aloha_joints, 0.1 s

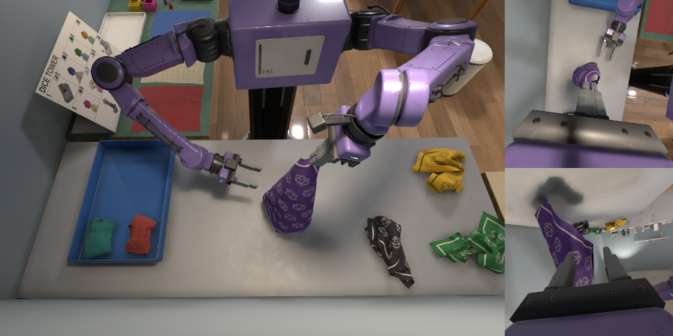R joints 83 77 63 122 5 -26 -112, 422 -123 934, 28 91 -31, -96 29 0, 52. L joints 122 17 86 65 93 113 -81, 524 1 1254, -4 -34 -94, -99 13 -1, 2. Torso joints 774. Base. Camera 766 -151 1757, -42 2 -91, 8 100 -1
[2.129, 0.292, 1.497, 1.137, 1.626, 1.975, -1.411, 0.02, 1.444, 1.336, 1.096, 2.131, 0.087, -0.448, -1.955, 0.55, 0.774, 0.000, 0.000, 0.000]

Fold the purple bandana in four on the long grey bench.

[2.129, 0.292, 1.497, 1.136, 1.626, 1.976, -1.411, 0.01, 1.444, 1.336, 1.095, 2.131, 0.087, -0.448, -1.955, 0.55, 0.774, 0.000, 0.000, 0.000]
